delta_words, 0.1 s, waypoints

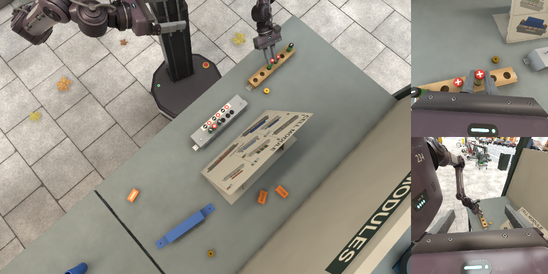R -92 607 513, 86 32 39, 45 -16 -88, 110. L 298 1063 632, 32 69 -65, -90 1 -44, 19. Base. Camera 1976, 0 97 25, 100 0 0

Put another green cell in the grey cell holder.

R away 1 tipaway 0 L left 9 up 37 near 19 tipaway 0 close 19 B500500500
